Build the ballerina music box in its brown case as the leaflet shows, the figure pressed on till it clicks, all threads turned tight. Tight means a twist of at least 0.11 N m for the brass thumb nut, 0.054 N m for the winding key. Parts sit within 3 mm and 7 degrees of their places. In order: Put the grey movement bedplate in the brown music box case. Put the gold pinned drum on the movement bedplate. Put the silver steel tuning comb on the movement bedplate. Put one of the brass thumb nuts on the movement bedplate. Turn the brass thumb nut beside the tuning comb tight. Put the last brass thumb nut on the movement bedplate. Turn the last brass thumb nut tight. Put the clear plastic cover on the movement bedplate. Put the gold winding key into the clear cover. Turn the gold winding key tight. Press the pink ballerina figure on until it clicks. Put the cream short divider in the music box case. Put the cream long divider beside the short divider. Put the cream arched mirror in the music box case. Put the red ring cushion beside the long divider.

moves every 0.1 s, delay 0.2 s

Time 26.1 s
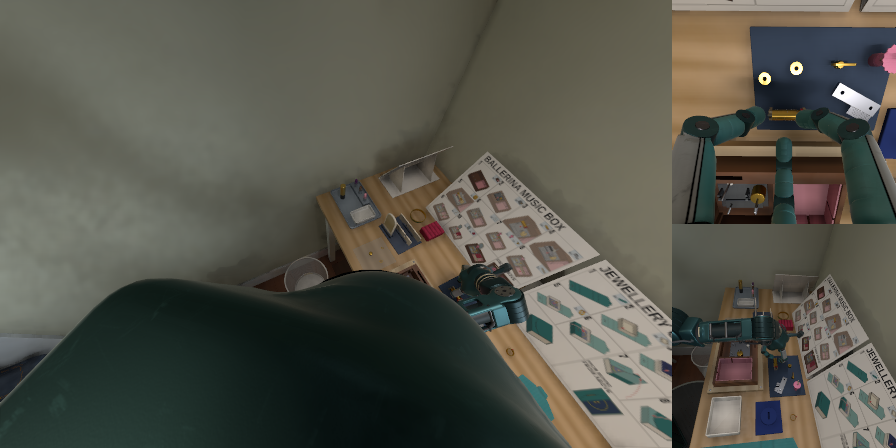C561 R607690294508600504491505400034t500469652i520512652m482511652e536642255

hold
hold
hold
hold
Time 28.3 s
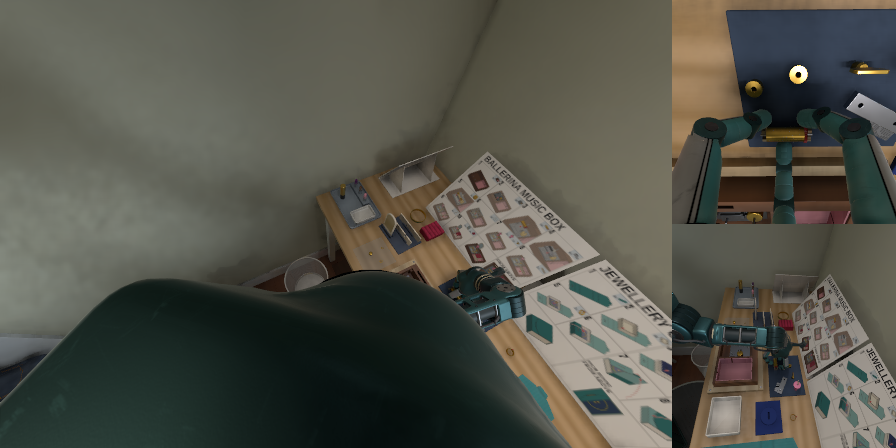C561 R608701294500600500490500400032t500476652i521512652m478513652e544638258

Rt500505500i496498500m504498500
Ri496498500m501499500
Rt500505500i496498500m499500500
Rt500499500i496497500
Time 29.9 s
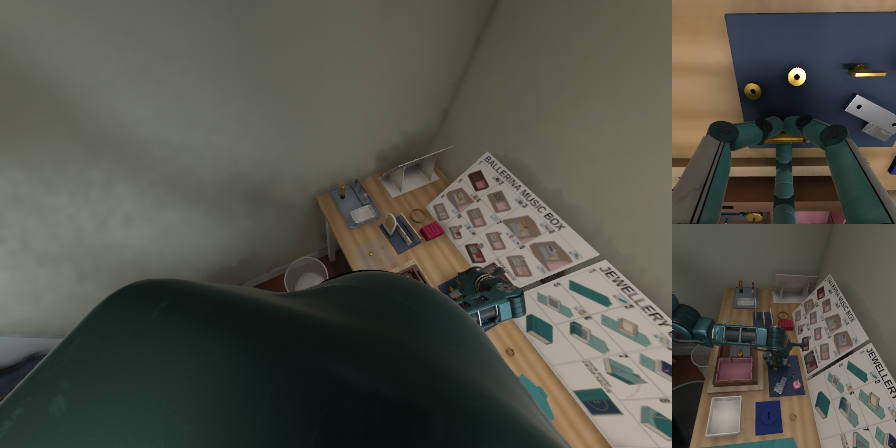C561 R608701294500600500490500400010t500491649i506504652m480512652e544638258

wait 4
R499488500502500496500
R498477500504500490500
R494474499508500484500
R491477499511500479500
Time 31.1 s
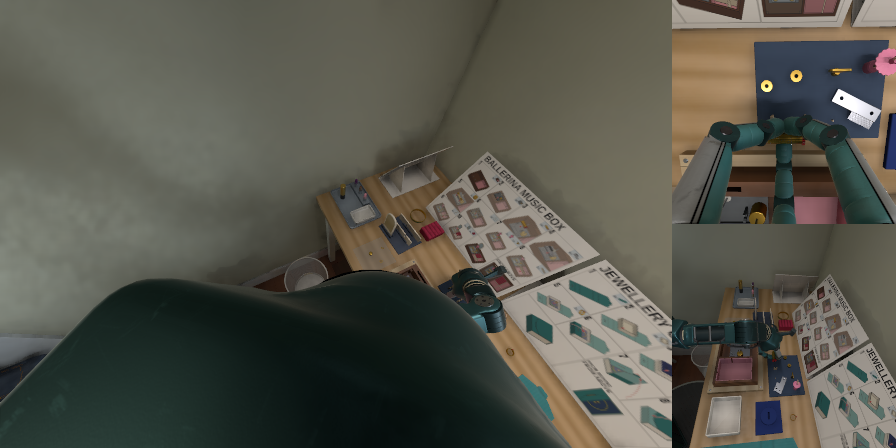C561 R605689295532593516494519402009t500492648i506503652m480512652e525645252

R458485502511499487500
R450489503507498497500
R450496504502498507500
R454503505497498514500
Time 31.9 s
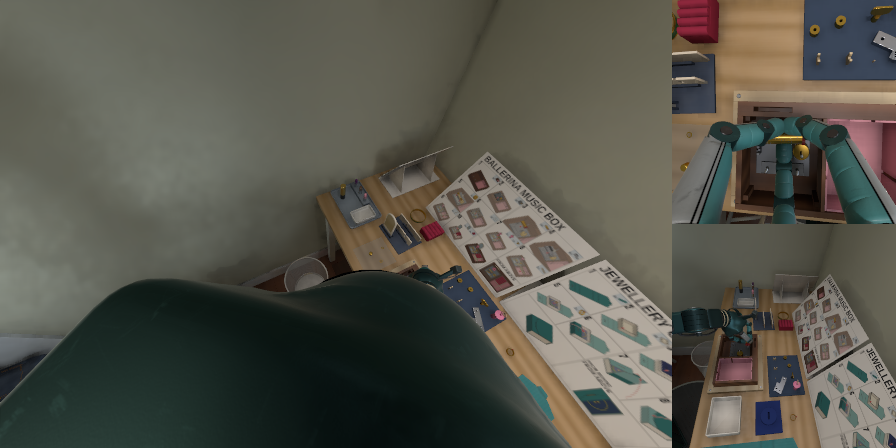C561 R573683298534590526497529404009t500492648i506503652m480512652e491645241

R485513503485500520500
R487514502487500516500
R492510501492500510500
hold
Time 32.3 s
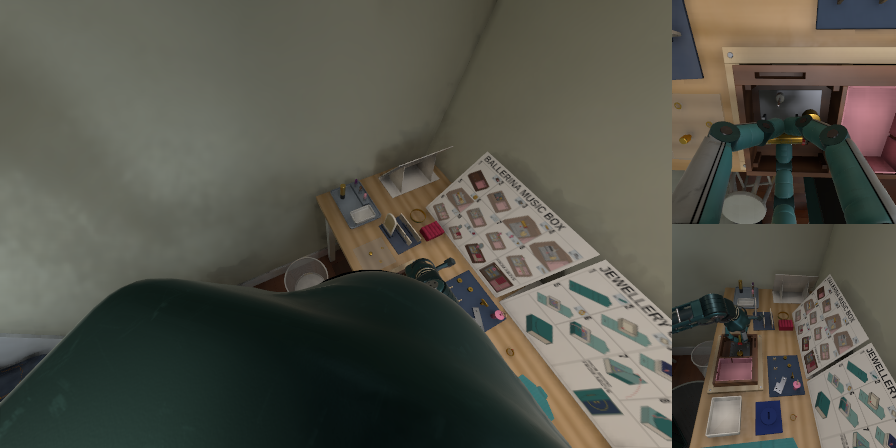C561 R565688298506600505491506401009t500492648i506503652m480512652e503647245

hold
R500499500500500500500
hold
hold
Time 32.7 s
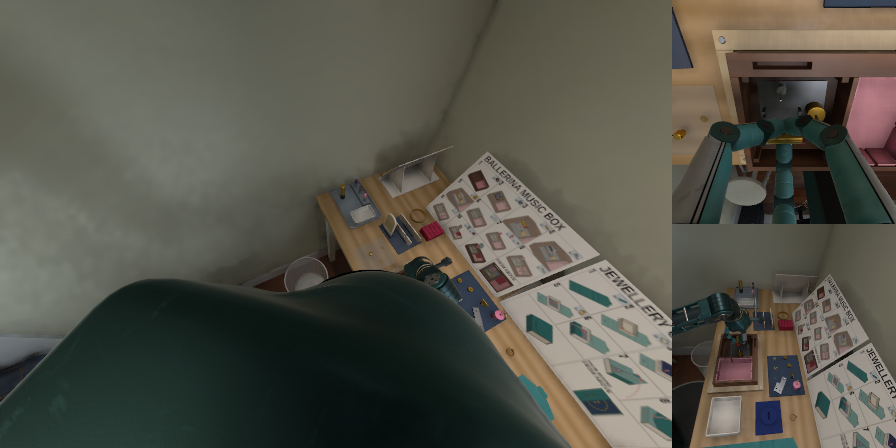C561 R563690298500600500491500400009t500492648i506503652m480512652e507647247

hold
R500502501
R500505501
R500506502500499500500
R501506502
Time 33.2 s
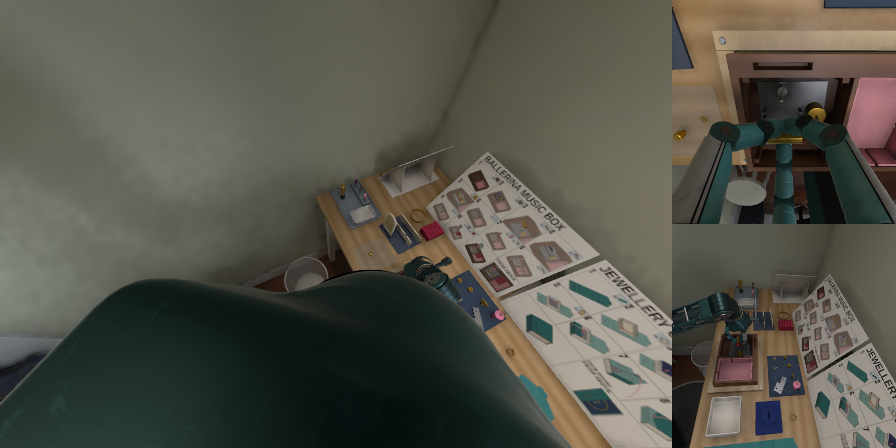C561 R563690299500600500491500400009t500492648i506503652m480512652e507647247

R501505502
R501505501
R500506501
R500506501
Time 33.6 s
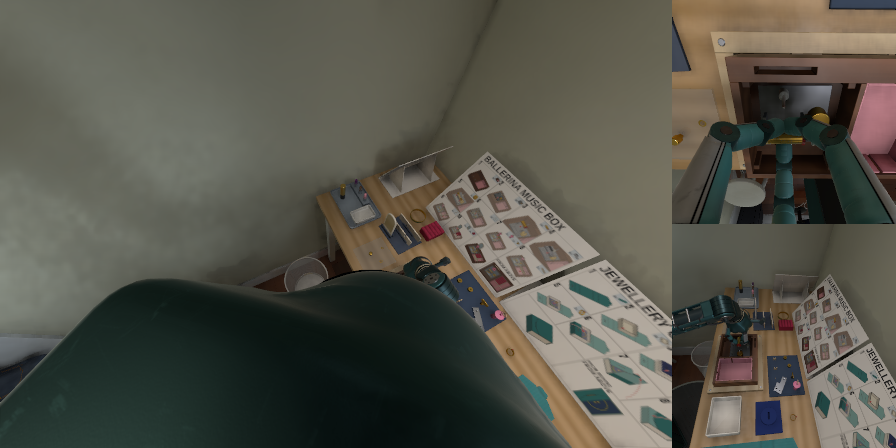C561 R564693299500600500492500400009t500492648i506503652m480512652e507647247

R500505501
R500505501
R500505500
R500505500
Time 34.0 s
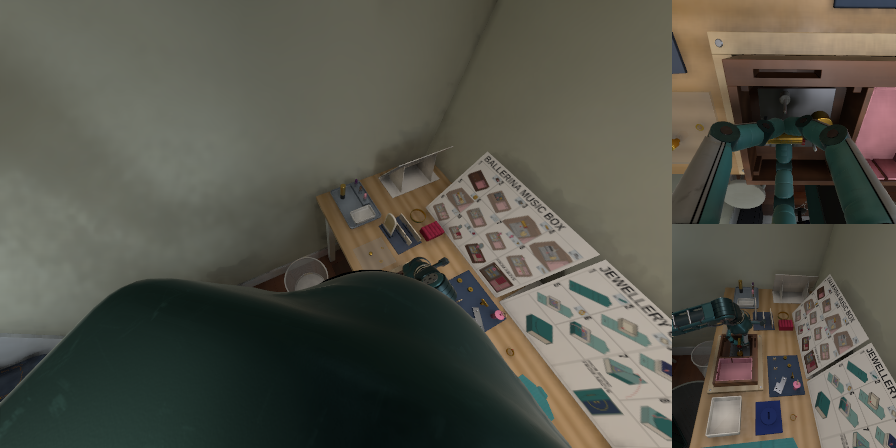C561 R564695300500600500492500400009t500492648i506503652m480512652e507647247

R500505500
R500506500
R500506500
R500505500
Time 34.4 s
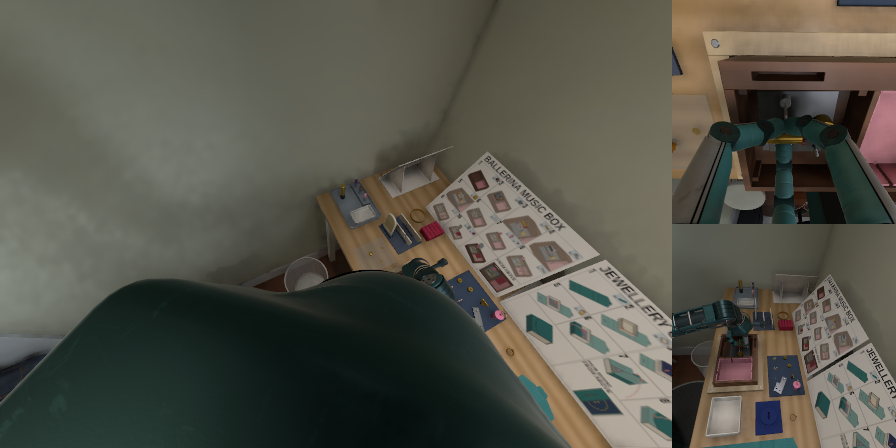C561 R564697300500600500492500400009t500492648i506503652m480512652e507647247

R500505500
R500505500
hold
R500501500
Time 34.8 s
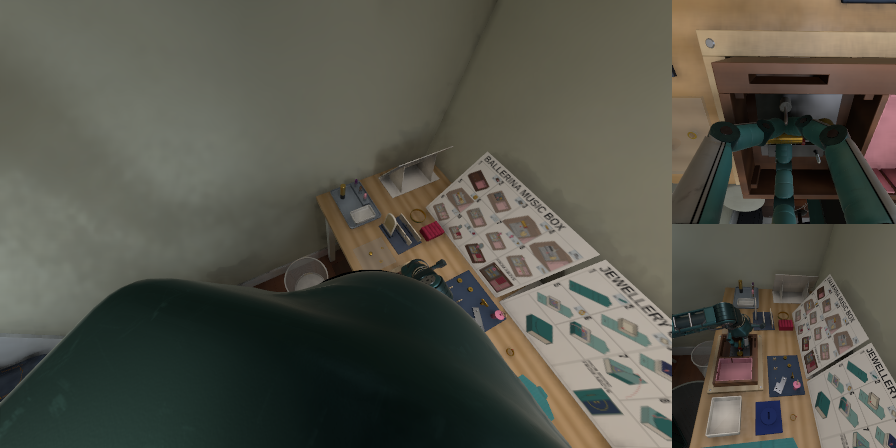C561 R564700300500600500492500400009t500492648i506503652m480512652e507647247

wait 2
R500500500t500492505i504502500m495503500
Rt500490505m496502499
Rt500489505
Rt500495503i504502500m496502500
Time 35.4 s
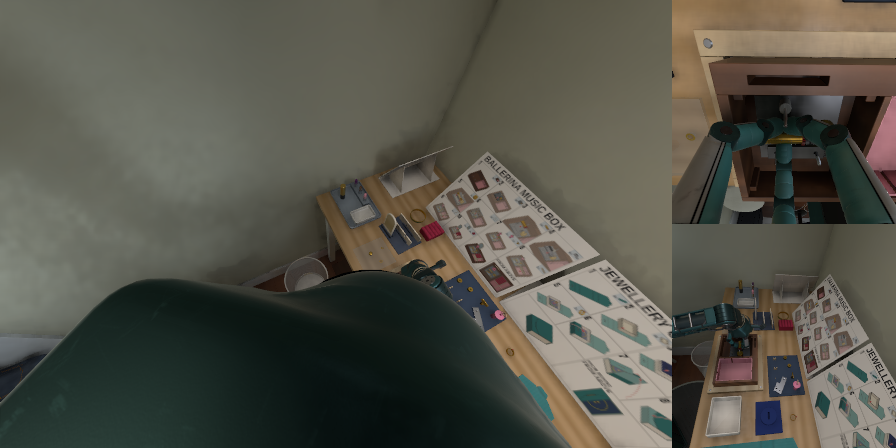C561 R564700300500600500492500400013t500489651i507504651m478513652e507647247

Rt500501500i502501500m496502501
Rt500505499i500500501m497502502
Rt500508497i499499501m499500502
Rt500504498i498499500m502499501
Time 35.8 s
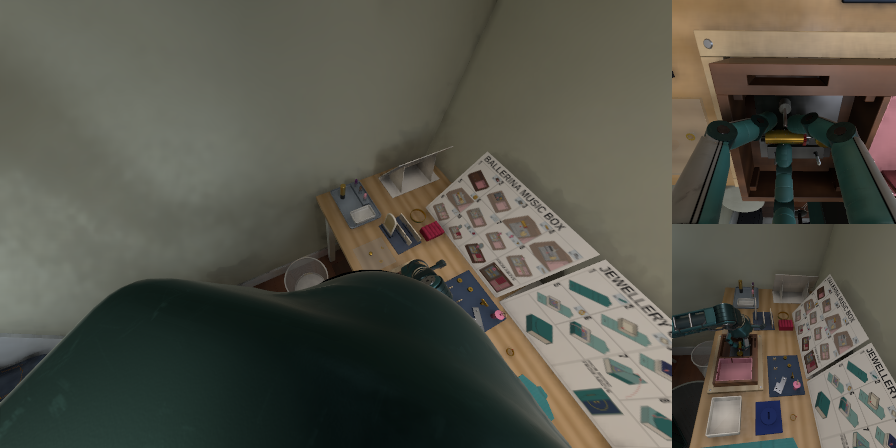C561 R564700300500600500492500400023t500483654i511506651m475515652e507647247

Rt500500499m504498501
Rm505497500
Rt500498501
Rm502499499
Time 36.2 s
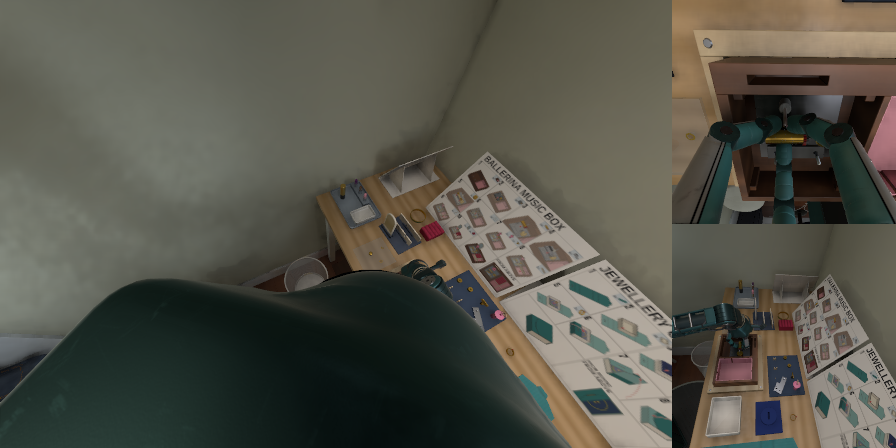C561 R564700300500600500492500400017t500487652i510505652m477513653e507647247

R500498500m499500499
R500487500m496502499
R501475499502500498500i499499499
R506470495507500491500m497502499
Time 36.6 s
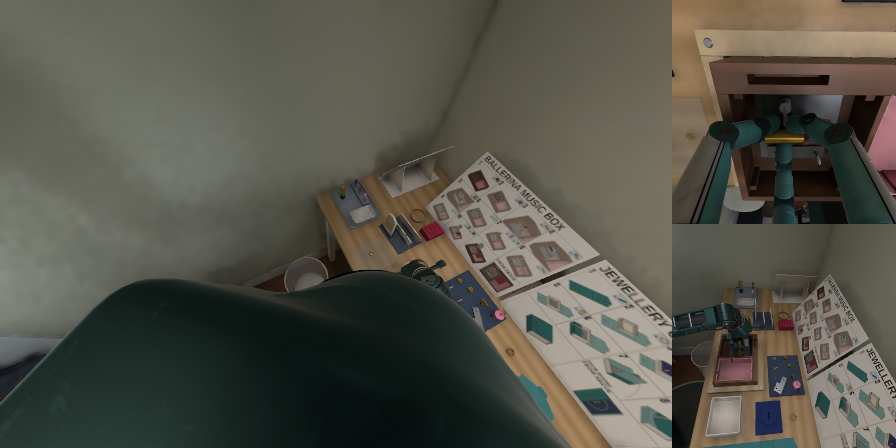C561 R564699300500600500492500400017t500486653i509505652m478513653e507647247

R511472490513500484500i501500500m499500500
R515478487515500480500i501501501m501499500
R511488490510500485500
hold
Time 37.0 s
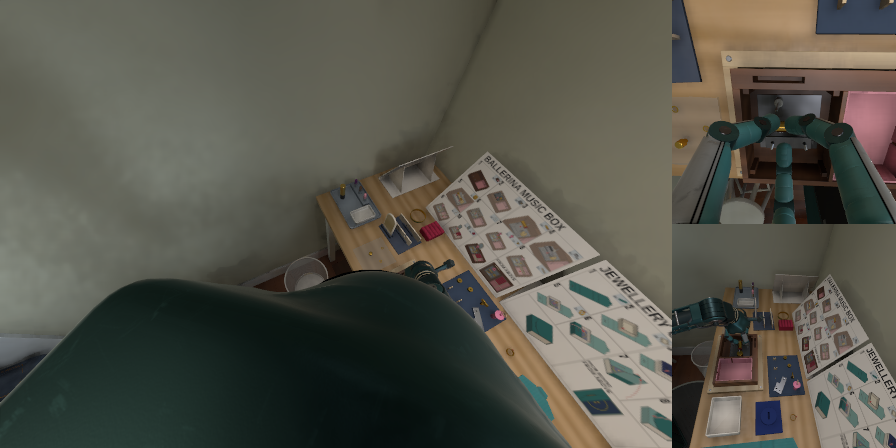C561 R567688297515598513493514401019t500486653i509505651m475515652e501647244

R502500500
hold
hold
hold
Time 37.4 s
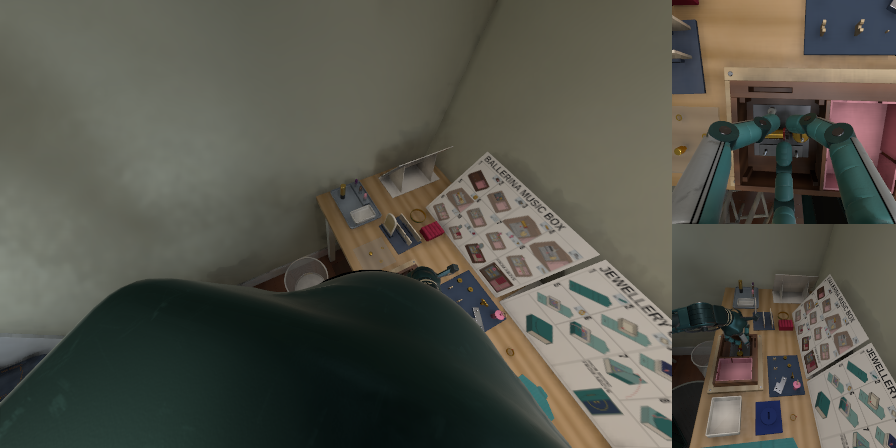C561 R570686296525595518495520402019t500486653i510506652m476514652e495646242

R509496493503500495500
R519492486505500490500
R528493480506501484500
R534496477505501479500
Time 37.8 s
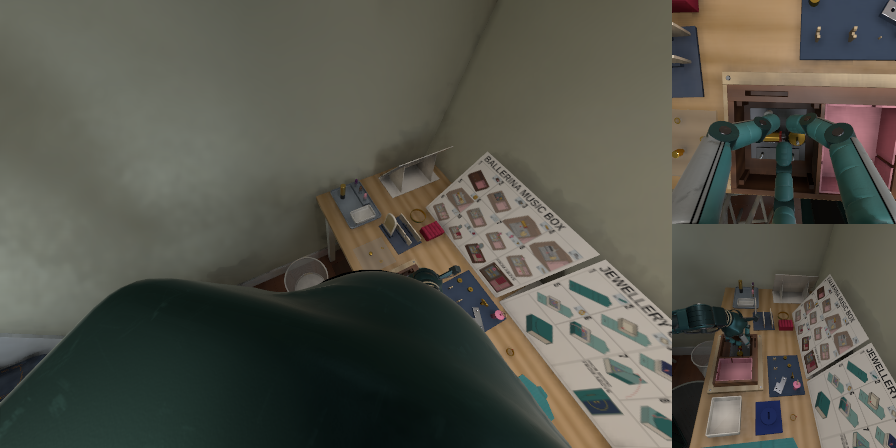C561 R573685294529594521496523403019t500486653i510506652m476514652e495646242

R539499473502501480500
R543500471498502483500
R546502471494502489500
R546504472491502495500
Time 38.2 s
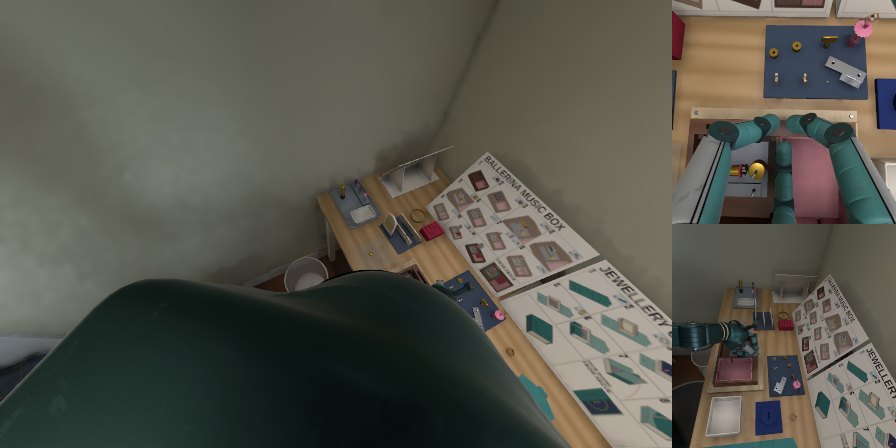C561 R588683284552582525502529404019t500486653i510506652m476514652e492646245

R545506474490501505500
R541507476490501514500
R534507480490501521500
R527507485491501524500
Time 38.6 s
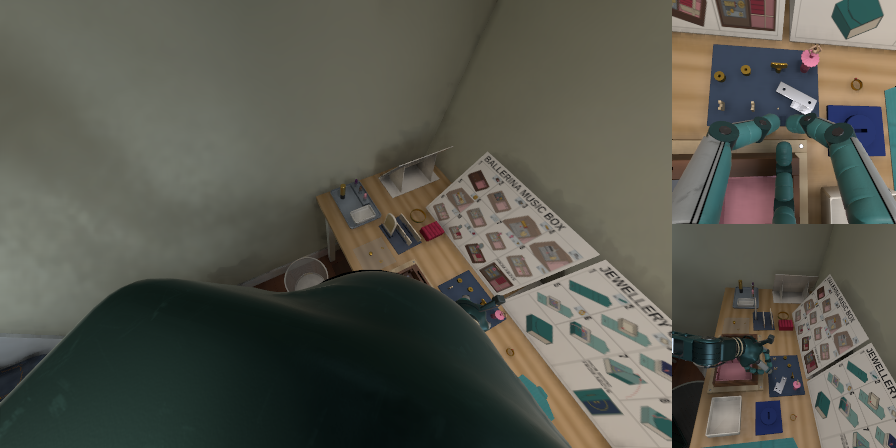C561 R607685272554583515500517401019t500486653i510506652m476514652e507647247

R522508488492500526500
R520510489493500525500
R518512490494500523500
R515513492496500519500
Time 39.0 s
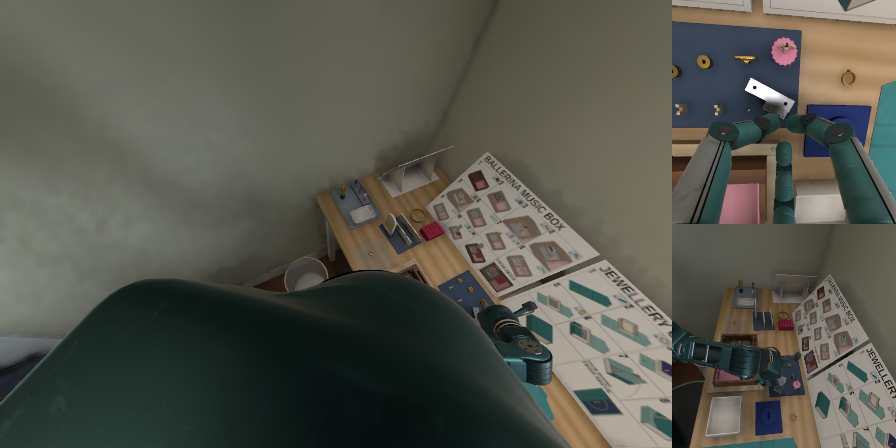C561 R617689266522597503496504400019t500486653i510506652m476514652e534643247

R508509496498500512500
R502503499499500504500
hold
hold
